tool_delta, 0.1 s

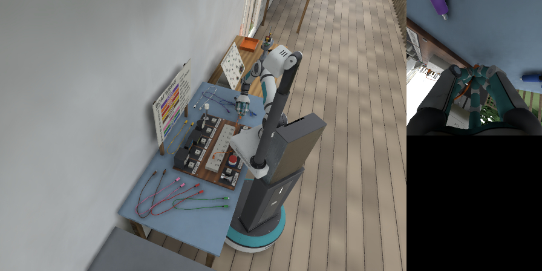R 347 1350 1395, -11 73 -67, 90 -21 -37, 7, tips 0 -11 146, 10 -3 145, 6 9 146, -5 12 146, -11 -7 146. Base. Camera 2196, 3 76 65, 100 -4 0

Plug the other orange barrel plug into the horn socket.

R502500504502508500493t500502499i496501498m498496498r501494497l504505497 B500500500
